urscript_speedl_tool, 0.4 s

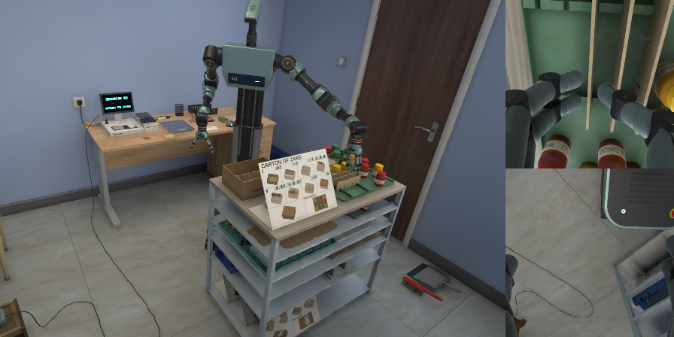R -273 949 2131, 1 100 0, 100 -1 -9, 126, tips 0 -75 146, 12 74 147, -12 74 147. L 615 770 1638, 5 100 -7, -57 9 82, 13, tips 0 16 145, 12 -14 146, -12 -15 146. Base. Camera 1751, 4 45 89, 100 -9 0

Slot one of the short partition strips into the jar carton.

speedl(in_tool([0.000, 0.000, 0.000, 0.00, 0.00, 0.00]), a=5) # right
rq_move(0) # right
set_thumb([0.000, 0.000, 0.000]) # right
set_index([0.000, 0.000, 0.000]) # right
set_middle([0.000, 0.000, 0.000]) # right
speedl(in_tool([-0.002, 0.001, 0.034, 0.00, 0.00, -0.03]), a=5) # left
rq_move(228) # left
set_thumb([0.000, 0.000, 0.000]) # left
set_index([0.000, 0.000, 0.000]) # left
set_middle([0.000, 0.000, 0.000]) # left
set_base([0.000, 0.000, 0.000])
